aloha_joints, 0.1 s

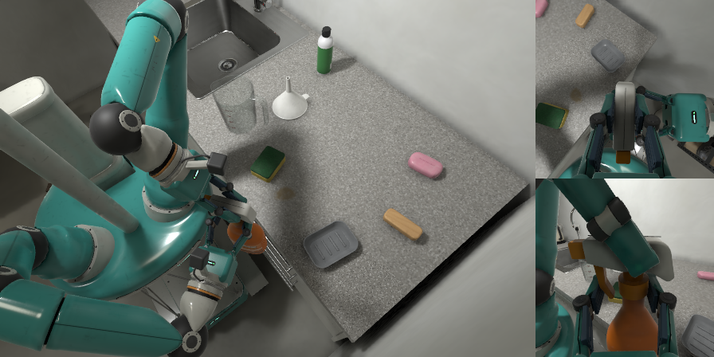R joints -32 50 88 75 81 54, 343 243 221, -59 81 0, 81 59 1, 52. L joints -37 -14 119 -50 80 79, 357 243 271, 47 34 -82, 58 -81 0, 24. Torso joints 525. Camera 612 198 788, -44 22 -87, 59 80 -10
[-0.653, -0.251, 2.072, -0.876, 1.401, 1.375, 0.25, -0.567, 0.880, 1.536, 1.315, 1.422, 0.937, 0.54, 0.525]

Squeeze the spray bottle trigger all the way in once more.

[-0.658, -0.251, 2.070, -0.873, 1.402, 1.385, 0.00, -0.571, 0.880, 1.536, 1.318, 1.419, 0.938, 0.87, 0.525]
